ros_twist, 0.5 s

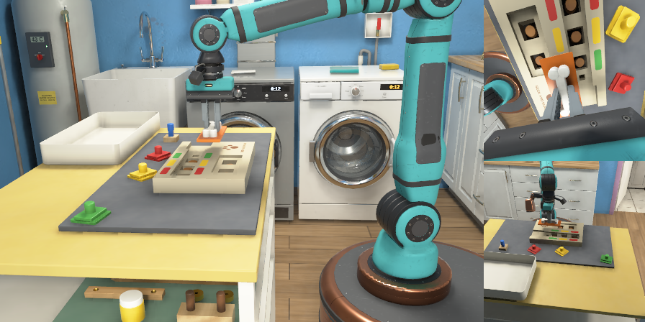R 586 101 112, 0 -1 -100, 100 -3 0, 15. Camera 434 1238 385, 7 -95 -30, -100 -6 -3

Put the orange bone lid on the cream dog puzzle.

twist: {linear: {x: -0.058, y: 0.125, z: -0.067}, angular: {x: -0.01, y: 0.00, z: -0.02}}
gripper: {position: 0.000}
